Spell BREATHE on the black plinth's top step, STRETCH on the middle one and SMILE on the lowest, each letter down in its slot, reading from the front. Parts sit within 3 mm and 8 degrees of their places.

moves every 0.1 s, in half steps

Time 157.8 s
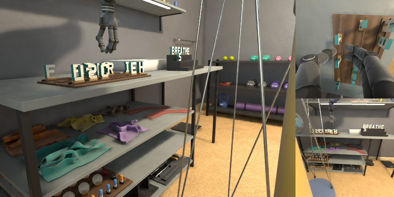C512 R441484514489599508580513442024t500464677i515511678m485511678e535358566

R399526419500502500500e395532426
R413532428500502500500e413532432
R431532443e433532441
R458530464e458526460
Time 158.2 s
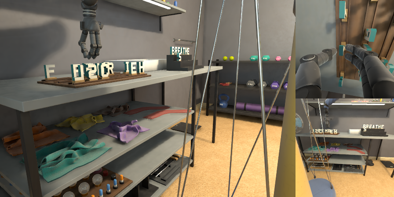C512 R424492500491599507580512441024t500464677i515511678m485511678e515364550

R479522482
R495510495
R500502498
hold
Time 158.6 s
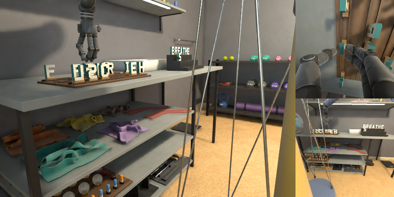C512 R422494499490599508580513441024t500464677i515511678m485511678e513366548

hold
R501514496
R501528496
R503530496
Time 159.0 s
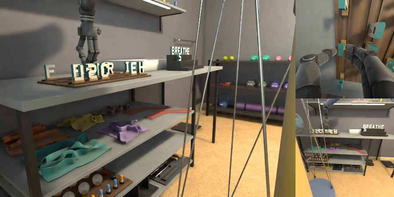C512 R422499498490599508580513441024t500464677i515511678m485511678e513368547

R502520498
R502508498500500500500
hold
R500498498
hold
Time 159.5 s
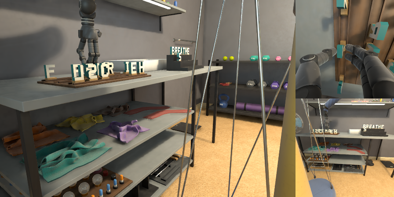C512 R422501498490599507580513441024t500464677i515511678m485511678e513370547

hold
hold
R501498496
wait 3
Rt500504500i500494497m500494497
hold
Ri500494497m500494497
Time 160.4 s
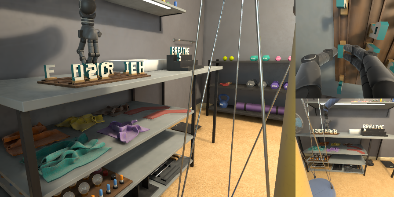C512 R422501498490599507580513441017t500467677i515507676m485507676e513370546

Ri500496498m500495498
Ri500497498m500496498
Ri500496498m500496498
Rt500502500i500495498m500496498
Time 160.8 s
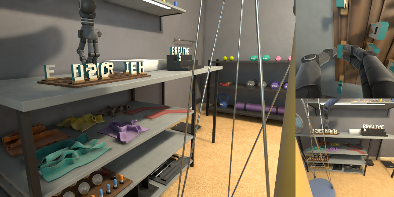C512 R422501498490599507580513441014t500467677i515503674m485503674e513370546

Rt500503499i500495497m500495497
Rt500504498i500495497
Rt500505498
Rt500506499
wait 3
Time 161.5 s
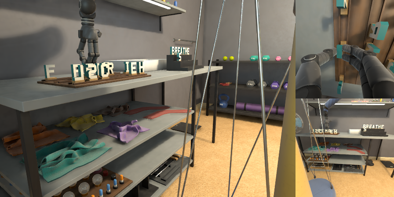C512 R422501498490599507580513441012t500467677i515501673m485502673e513370546

R502496498
R502484498
R506466501
R520444514
